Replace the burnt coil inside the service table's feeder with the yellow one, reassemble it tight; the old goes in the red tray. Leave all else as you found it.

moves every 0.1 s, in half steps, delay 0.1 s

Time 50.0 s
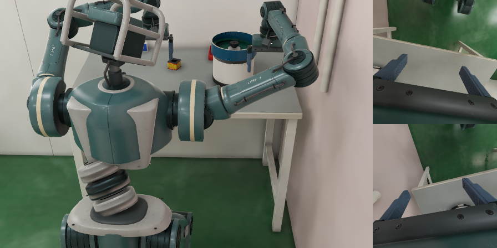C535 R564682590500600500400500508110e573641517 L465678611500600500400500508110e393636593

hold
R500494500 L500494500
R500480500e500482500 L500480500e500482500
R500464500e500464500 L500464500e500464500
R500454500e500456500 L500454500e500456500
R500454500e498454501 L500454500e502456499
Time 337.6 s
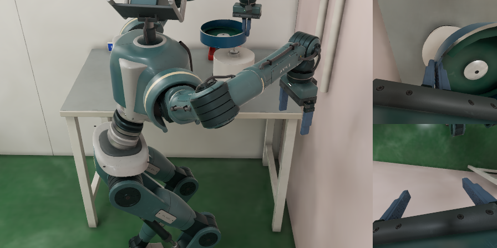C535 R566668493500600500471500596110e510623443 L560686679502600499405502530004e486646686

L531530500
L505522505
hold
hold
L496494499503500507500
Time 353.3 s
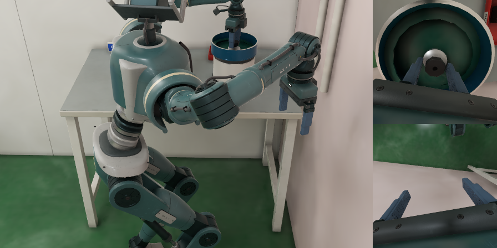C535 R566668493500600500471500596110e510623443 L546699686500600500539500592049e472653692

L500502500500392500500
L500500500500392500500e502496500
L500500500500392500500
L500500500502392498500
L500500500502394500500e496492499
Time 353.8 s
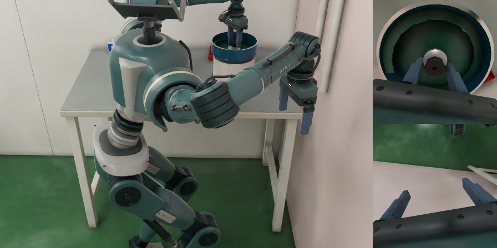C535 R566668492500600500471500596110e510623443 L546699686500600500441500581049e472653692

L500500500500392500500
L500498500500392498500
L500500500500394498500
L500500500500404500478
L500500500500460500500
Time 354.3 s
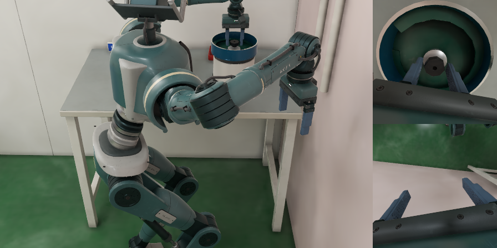C535 R566668493500600500471500596110e510623443 L546699686501600500400501492049e471652692

L500500500500526500500
L500500500500572500500e502496500
L500500500500598500500
L500500500500606500500
L500500500500608502500
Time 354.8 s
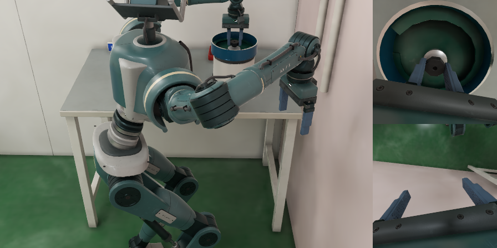C535 R566668493500600500471500596110e510623443 L546699686501600500402501519037e472652692

L500500500500608502500e502500500
L500500500500608502500
L500500500500608500500
L500500500500608500500e500500500
L500500500500608502500
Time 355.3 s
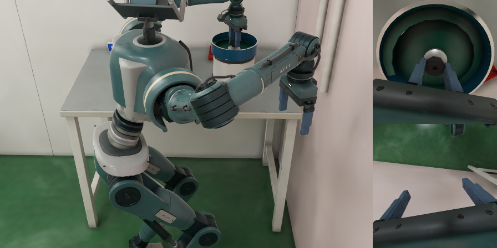C535 R566668493500600500471500596110e510623443 L546699686500600500465500594036e472654692

L500500500500608502500
L500500500500608502500e504500499
L500500500500610502500
L500500500500608502500
L500500500500608502500e504498499
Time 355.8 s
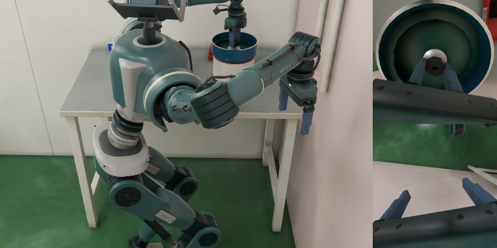C535 R566668493500600500471500596110e510623443 L546699686500600500562500578036e472654692

L500500500500606502500
L500500500500608502500
L500500500500610502500
L500500500500608502500e502498500
L500500500502608502500
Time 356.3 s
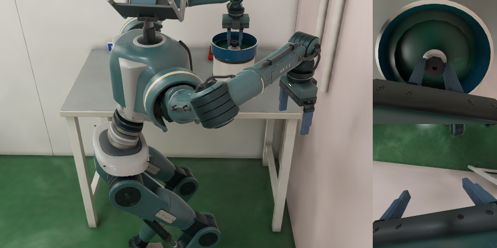C535 R566668493500600500471500596110e510623443 L546699686500600499599500487036e472655692

L500500500502608502500
L500500500502608502500
L500500500502600502500e500494498
L498500500502562502500
L498500500502522502500
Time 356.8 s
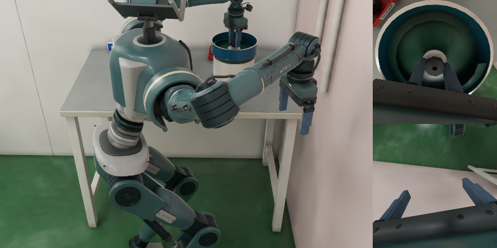C535 R566668493500600500471500596110e510623443 L546699686500600499542499409036e472654692

hold
hold
L500500500502476502513
L500500500502448500500
L500500500502422500500
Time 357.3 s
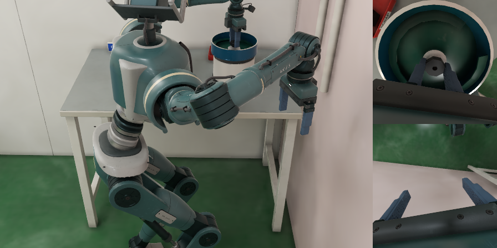C535 R566668493500600500471500596110e510623443 L546699686500600499539500408040e472654692

L498500500500404500500
L500500500500396500500
L500502500500392500500e502494500
L500500500500392500500
L500500500500392500500
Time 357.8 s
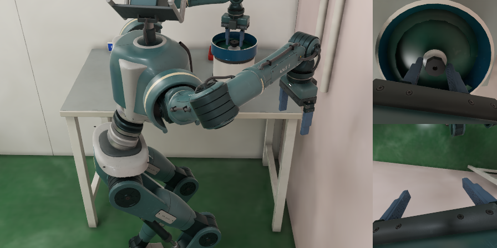C535 R566668493500600500471500596110e510623443 L546700686500600500596500473049e472654692

L500500500500392500500
L500500502500392500500e502496500
L500500500500392500500
L500500500500392500500
L500500500500392500500e502496500
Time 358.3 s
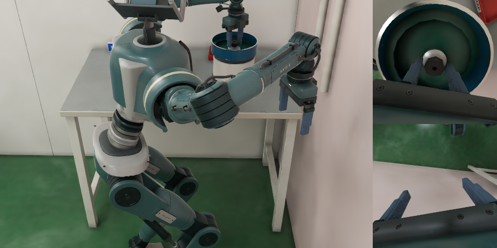C535 R566668493500600500471500596110e510623443 L546699686500600500573500569049e472654692

L500500500500392500500
L502500500500392500500
L500500500500392500500e502498500
L500500500500392500500
L500500500500394500500
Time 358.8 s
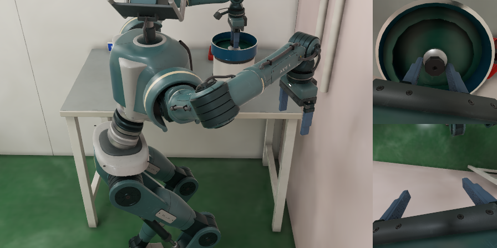C535 R566668493500600500471500596110e510623443 L546699686500600500479500598049e472653692

L500500502500392500500e496492499
L500500502502392500500
L502498500502392500500
L500500500500392498500
L500502500500392498500
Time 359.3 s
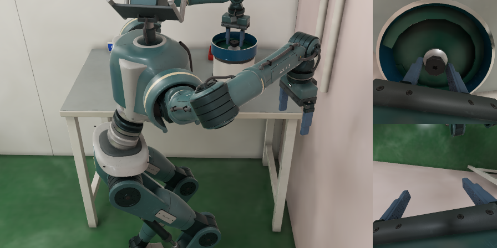C535 R566668493500600500471500596110e510623443 L547699686500600500405500533049e472652692

L500500500500404500478e502496500
L500500500500460500500
L500500500500526500500
L500500502500574500500
L502500502500598500500
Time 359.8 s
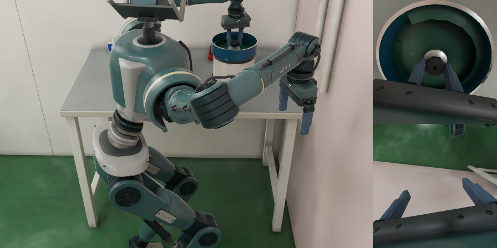C535 R566668492500600500471500596110e510623443 L546699686500600500402500482037e472652692

L502500502500606500500e502500500
L502500500500608500500
L500500500500610500500
L500500502500610500500e502498500
L500500502500608502500
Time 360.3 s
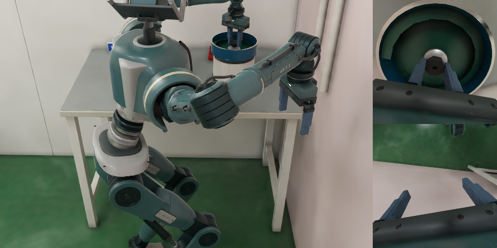C535 R566668493500600500471500596110e510623443 L546700686500600500430501572036e472653692

L500500502500608502500
L500500502500608502500
L500500502500608502500e504500499
L500500502500608502500
L500500502500606502500
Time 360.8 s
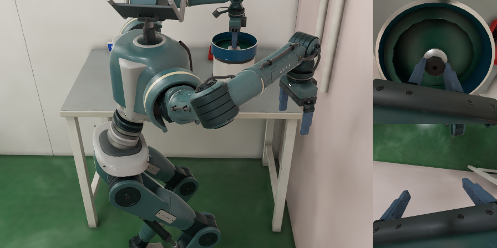C535 R566668492500600500471500596110e510623443 L546700686500600499526500597036e472654692

L500500502500606502500e504498499
L500500502500608502500
L500500502500608502500
L501500504500606502500e504500499
L501500504500608502500
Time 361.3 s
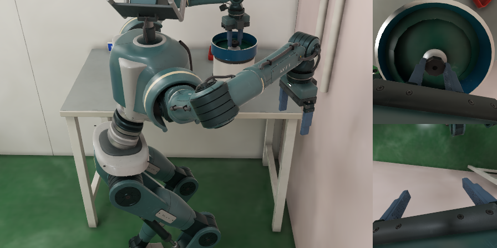C535 R566668492500600500471500596110e510623443 L546700686500600499596500528036e472654692

L501500504502608500500
L501500504502608500500e504500499
L503500504500608502500
L503500504502608500500
L503500504502600500500e502498500
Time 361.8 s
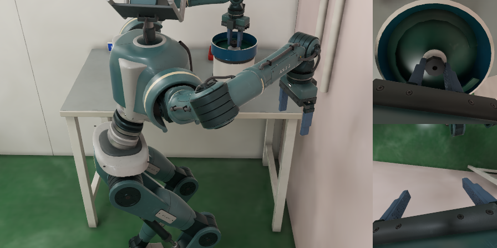C535 R565668492500600500471500596110e510623443 L546700686500600500574500432036e472655692

L503500504502562500500
L503500504502522500500
hold
hold
L500500500500500500500
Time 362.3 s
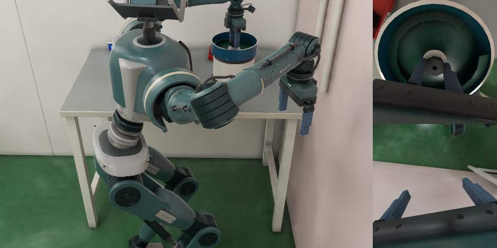C535 R566668492500600500471500596110e510623443 L546700686500600500533500406036e472655692

hold
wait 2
L502500502502474500512
L502500502502448500500
L502500502500422500500
L500502500500402500500
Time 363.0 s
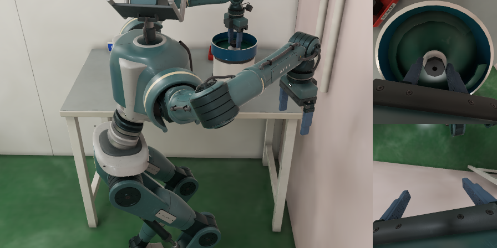C535 R566668493500600500471500596110e510623443 L547700686500600500557500418048e472655692

L498502500500394500500e502496500
L500500500500392500500
L500498500500390500500
L500500500500392500500e502498500
L498500500500392500500
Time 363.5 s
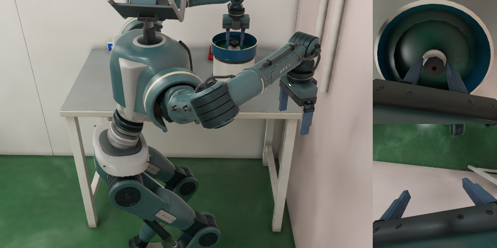C535 R566668493500600500471500596110e510623443 L546700686500600500600500505048e472655692

L500500500500390500500
L500500500500392500500e500496500
L500500500502392500500
L500500500502392500500
L500500500500392500500e498494498
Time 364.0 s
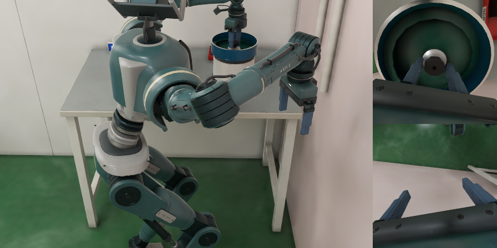C535 R566668492500600500471500596110e510622443 L546700686500600500547500589048e472654692

L500500500500392498500
L500498500500392498500
L500500500500392500500
L500502500500392500500
L500500500500392500500e500496500
